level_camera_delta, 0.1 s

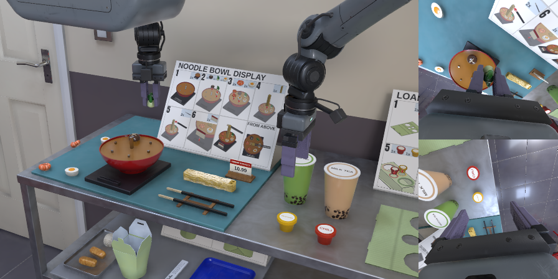R 199 478 962, 0 100 0, -46 0 -89, 94. L -174 485 1383, 1 100 0, 99 -1 -13, 24. Base. Camera 1556, 0 40 91, 100 -1 0

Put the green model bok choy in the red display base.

R500500500 L498525471500458500476 B500500500
